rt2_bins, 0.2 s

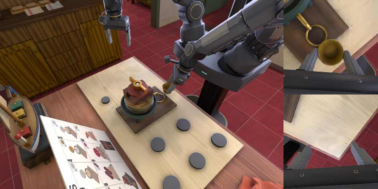R 505 -237 244, -3 -2 -100, 60 -80 -1, 88. L 390 21 76, 28 -26 -93, -68 -74 0, 57. Camera 807 416 640, -36 -57 -74, -82 57 -4

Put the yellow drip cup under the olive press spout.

0 128 128 128 128 128 128 50 131 129 126 128 128 128 132
